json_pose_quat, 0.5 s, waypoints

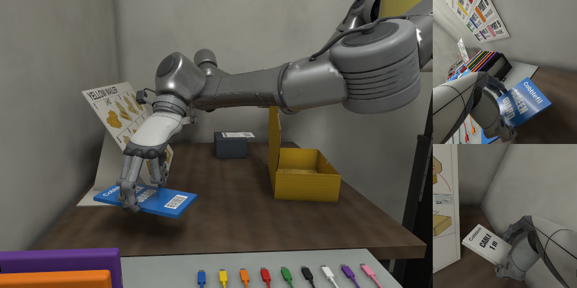R 714 -299 125, 0 0 -100, 56 -83 1, 49, tips 13 16 134, 26 82 136, 8 81 135, -11 47 60. L 730 315 93, 1 0 -100, -32 -95 -1, 79, tips 11 -4 134, 26 -99 135, 7 -99 135, -11 -46 60. Base. Camera 606 805 315, -1 -97 -26, -100 0 1
{"right": {"position": [0.714, -0.299, 0.125], "rotation": [0.002, 0.957, 0.292, 0.001], "gripper": 0.049, "thumb": [0.013, 0.016, 0.134], "index": [0.026, 0.082, 0.136], "middle": [0.008, 0.081, 0.135], "ring": [-0.011, 0.047, 0.060]}, "left": {"position": [0.730, 0.315, 0.093], "rotation": [0.003, -0.987, 0.163, -0.004], "gripper": 0.079, "thumb": [0.011, -0.004, 0.134], "index": [0.026, -0.099, 0.135], "middle": [0.007, -0.099, 0.135], "ring": [-0.011, -0.046, 0.060]}, "base": [0.000, 0.000, 0.000]}

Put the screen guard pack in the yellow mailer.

{"right": {"position": [0.714, -0.300, 0.174], "rotation": [0.004, 0.954, 0.299, 0.002], "gripper": 0.034, "thumb": [0.010, 0.029, 0.132], "index": [0.025, 0.075, 0.135], "middle": [0.007, 0.075, 0.134]}, "left": {"position": [0.730, 0.318, 0.144], "rotation": [0.003, -0.985, 0.174, 0.000], "gripper": 0.064, "thumb": [0.010, -0.014, 0.134], "index": [0.025, -0.093, 0.136], "middle": [0.007, -0.095, 0.135], "ring": [-0.011, -0.046, 0.061]}}
